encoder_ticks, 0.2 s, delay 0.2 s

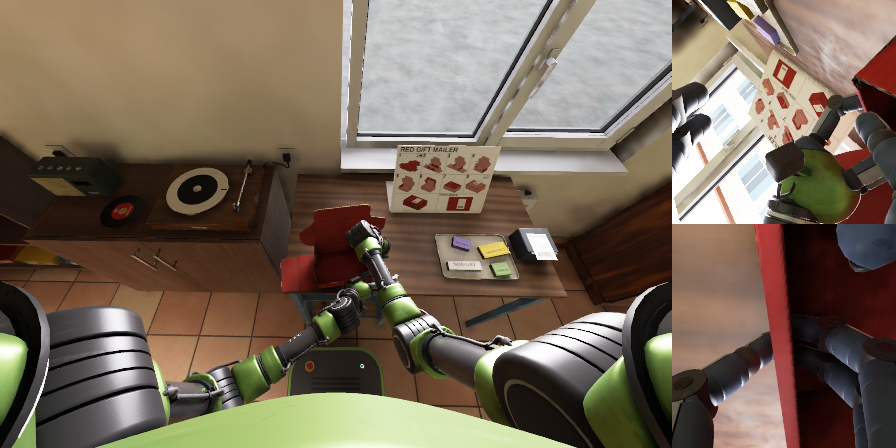R joints -19 8 77 -39 -93 -78, 497 -149 38, 0 0 -100, -14 99 0, 3, tips 0 -10 143, 12 11 145, -12 11 145. L joints -56 -12 96 -38 -48 -13, 398 -160 130, 51 -80 -31, 50 58 -64, 99, tips 0 59 146, 12 -58 147, -12 -57 147. Torso joints 714. Base. Head 0 58. Camera 102 0 946, 53 0 -85, 0 -100 0
1830,2142,2921,1604,989,1164,3,0,-10,143,12,11,145,-12,11,145,1414,1910,3138,1613,1504,1898,99,0,59,146,12,-58,147,-12,-57,147,714,0,0,2048,2048,2707

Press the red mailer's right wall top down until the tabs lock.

1830,2142,2921,1604,989,1164,0,0,5,137,12,-3,139,-12,-6,137,1419,1918,3127,1608,1513,1896,100,0,59,146,12,-58,147,-12,-58,147,714,0,0,2048,2048,2707
